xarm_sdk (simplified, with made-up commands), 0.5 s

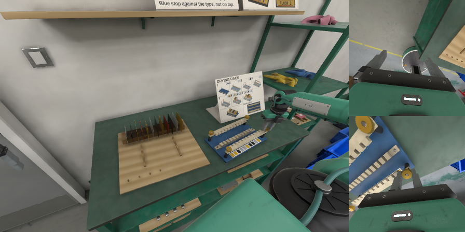R 326 -800 85, 0 0 -100, -48 -88 -1, 27. L 553 287 264, 0 0 -100, 0 -100 0, 110. Base. Head -32 38. Camera 127 -48 624, 67 -41 -62, -53 -85 0
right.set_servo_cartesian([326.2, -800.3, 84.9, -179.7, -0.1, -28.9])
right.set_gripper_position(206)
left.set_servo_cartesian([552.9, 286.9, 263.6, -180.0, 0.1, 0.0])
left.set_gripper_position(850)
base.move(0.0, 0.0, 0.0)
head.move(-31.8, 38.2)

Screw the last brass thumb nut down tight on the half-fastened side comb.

right.set_servo_cartesian([326.8, -799.9, 85.4, -179.8, 0.7, -94.0])
right.set_gripper_position(118)
left.set_servo_cartesian([553.0, 287.2, 263.7, -180.0, 0.1, 0.0])
